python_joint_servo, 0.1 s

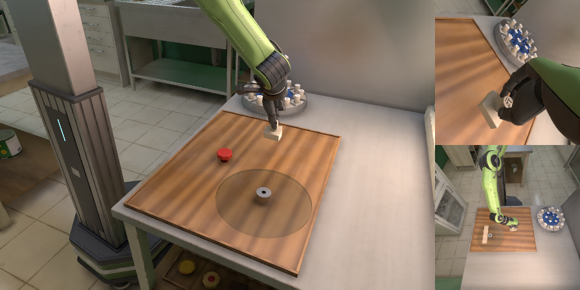R joints -55 67 47 50 39, 124 -659 123, 9 -19 -98, 89 45 0, 15, tips 15 32 124, 24 63 125, 6 62 125, -10 42 56. Torso joints 865. Base. Camera -612 -969 568, 68 48 -56, 57 -82 -1
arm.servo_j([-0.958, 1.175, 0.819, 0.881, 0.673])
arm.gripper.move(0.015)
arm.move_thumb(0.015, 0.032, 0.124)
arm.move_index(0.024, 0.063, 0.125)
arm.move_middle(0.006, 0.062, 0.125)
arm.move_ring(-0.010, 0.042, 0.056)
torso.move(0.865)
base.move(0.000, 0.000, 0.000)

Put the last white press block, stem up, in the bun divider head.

arm.servo_j([-0.951, 1.183, 0.825, 0.861, 0.699])
arm.gripper.move(0.001)
arm.move_thumb(0.017, 0.047, 0.119)
arm.move_index(0.022, 0.055, 0.123)
arm.move_middle(0.006, 0.054, 0.122)
